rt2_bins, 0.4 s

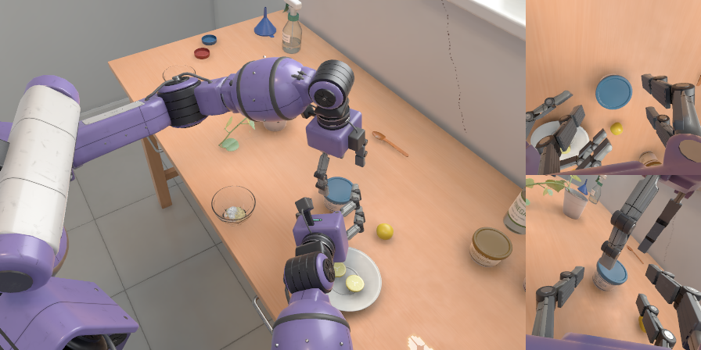R 705 -93 82, 72 60 -34, 69 -64 34, 95. L 750 -46 111, 16 -7 -98, 92 36 13, 98. Camera 269 -508 818, 35 57 -74, 85 -52 0

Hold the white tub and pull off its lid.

0 135 134 118 128 128 128 66 132 126 116 136 144 128 65
